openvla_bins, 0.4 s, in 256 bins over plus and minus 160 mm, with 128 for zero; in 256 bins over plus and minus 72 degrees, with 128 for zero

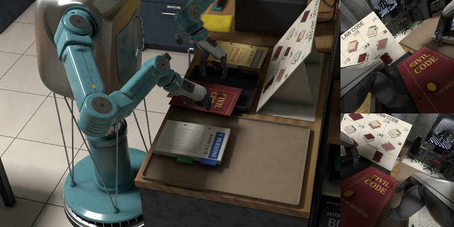R 90 -26 1742, 16 53 83, 94 17 -30, 35, tips 15 12 125, 15 80 126, 6 43 74. L 152 -135 1872, 1 85 53, -94 -17 29, 35, tips 15 -13 124, 15 -81 125, 6 -44 74. Base. Camera 1143, -5 -78 -63

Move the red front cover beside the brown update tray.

126 142 139 128 129 129 91 128 128 128 128 128 128 128 128 128 129 143 139 129 130 129 91 128 128 128 128 128 128 128 128 128 128 128 128
